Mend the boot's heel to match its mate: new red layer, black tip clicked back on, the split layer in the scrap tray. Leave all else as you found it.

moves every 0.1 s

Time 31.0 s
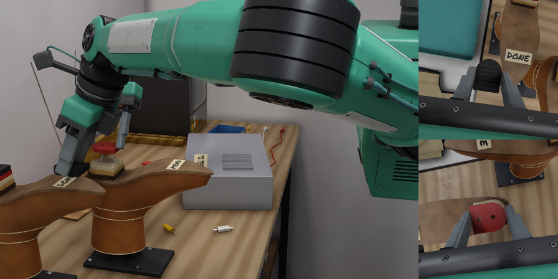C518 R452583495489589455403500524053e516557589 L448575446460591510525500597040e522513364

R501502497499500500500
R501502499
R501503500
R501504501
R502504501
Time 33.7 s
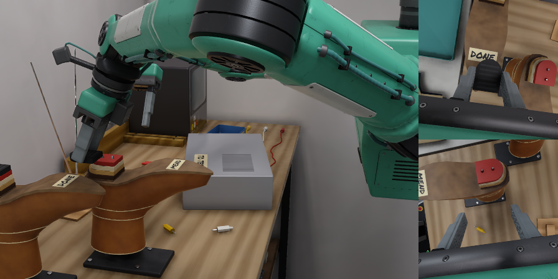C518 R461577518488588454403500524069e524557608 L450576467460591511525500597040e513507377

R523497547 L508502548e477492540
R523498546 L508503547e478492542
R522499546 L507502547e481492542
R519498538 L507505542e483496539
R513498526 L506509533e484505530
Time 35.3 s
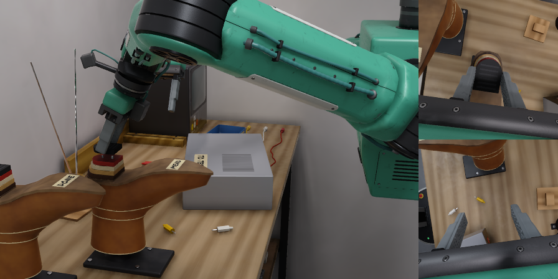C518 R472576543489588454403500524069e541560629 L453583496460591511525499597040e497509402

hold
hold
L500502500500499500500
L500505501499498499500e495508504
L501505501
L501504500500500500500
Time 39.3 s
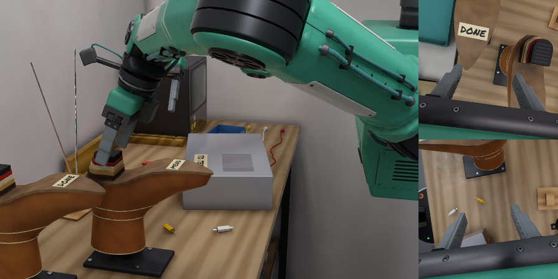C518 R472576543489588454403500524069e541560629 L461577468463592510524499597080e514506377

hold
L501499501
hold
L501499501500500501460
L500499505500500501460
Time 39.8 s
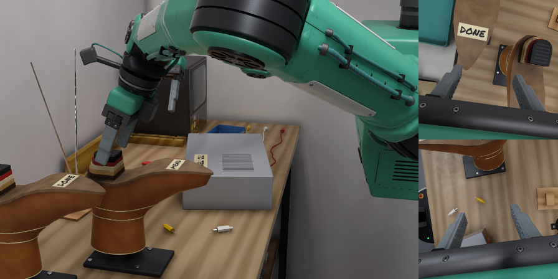C518 R472576543489588454403500524069e541560629 L461576468462592510524499597080e514506377

L497500513500500500460
L493500526500500500460
L491500537500500500460e479495536
L489500543
L488501543
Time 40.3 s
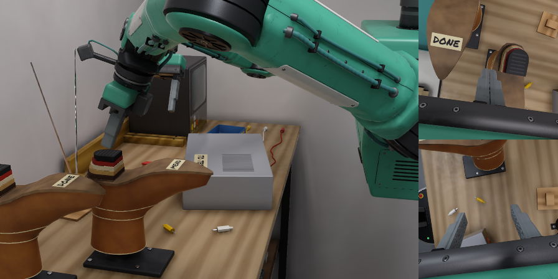C518 R472576543489588454403500524069e541560629 L456577483463592510524499597000e505503392

L491505537e482502537
L494509527e480520523
L496511517e481529512
L498511508e486526506
L500509503e492517503
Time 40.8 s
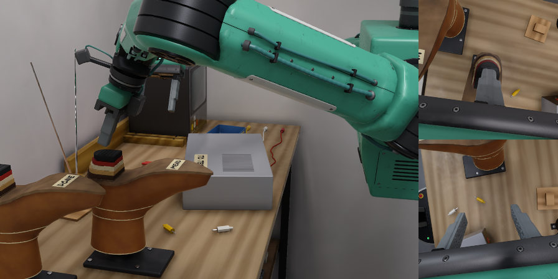C518 R472576543489588454403500524069e541560629 L451582496463592510524499597000e496511403

L501506501e496509502
L502505500e497506502
L502506500
L501509499
L500511499500500499500
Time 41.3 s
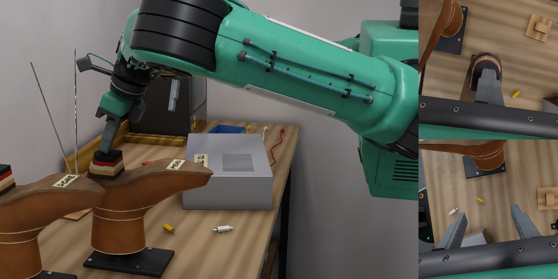C518 R472576543489588454403500524069e541560629 L452585496462592510524499597000e495513403

L500515498
L500516497499500498500
hold
hold
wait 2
L500520497
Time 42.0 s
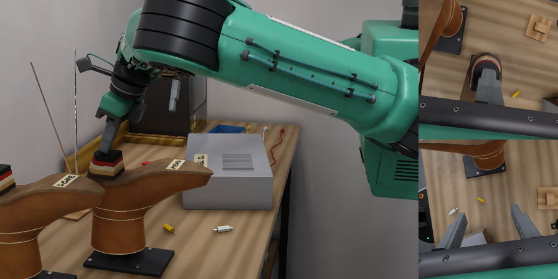C518 R472576543489588454403500524069e541560629 L452585496462592511524499597000e495514403

L500523496499500498522
L500524496
hold
hold
L498522490
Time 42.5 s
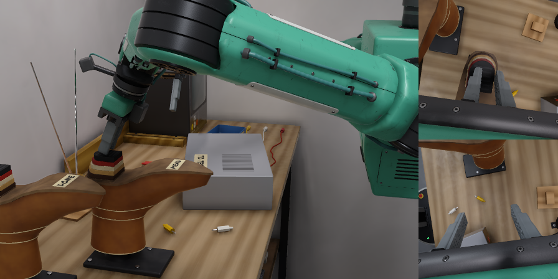C518 R473576544488588454403500524069e541560629 L452585498462592512525498597021e495514403

L497517491
L497508490498499497540
L498494483498499498540e507487495
L501481474499500499540e514480484
L509476465500500500537e518486470
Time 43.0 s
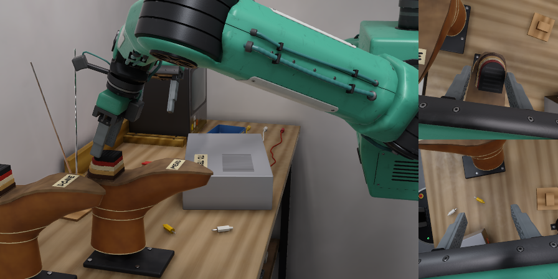C518 R471577543489588454403500524069e541560629 L451582492464593510524499597061e499509400

L515483456e519498460
L516489452e524497458
L513492455e526493463
L509495467e519497473
L506497480
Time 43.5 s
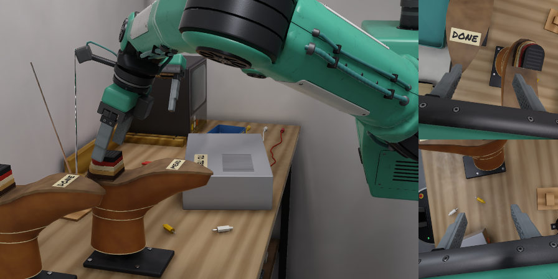C518 R472576543489588454403500524069e541559629 L459576470464593510524498597080e512507380

L503499491
hold
L501499500
L502499500
hold
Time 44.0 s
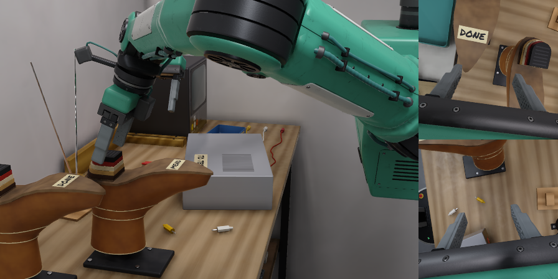C518 R472576543489588454403500524069e541559629 L459576468464593510524499597080e513507378

hold
hold
hold
hold
hold
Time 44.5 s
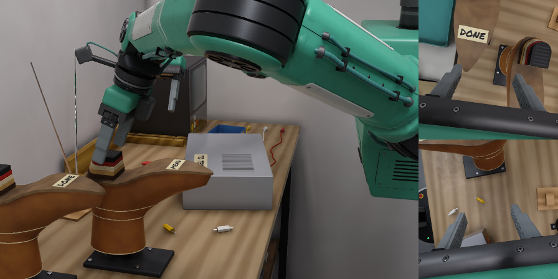C518 R472576543489588454403500524069e541559629 L459576468464593510524499597080e513507378

hold
hold
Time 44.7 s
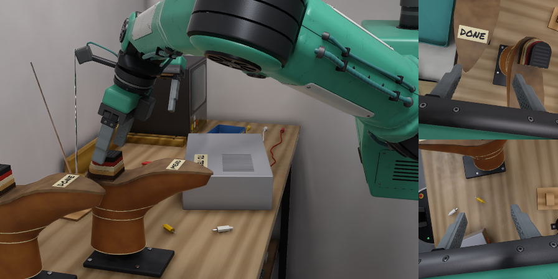C518 R472576543489588454403500524069e541559629 L459576468464593510524499597080e513507378

hold
hold
hold
hold
hold
hold
hold
hold
hold
hold
hold
hold
hold
hold
L501499500
done
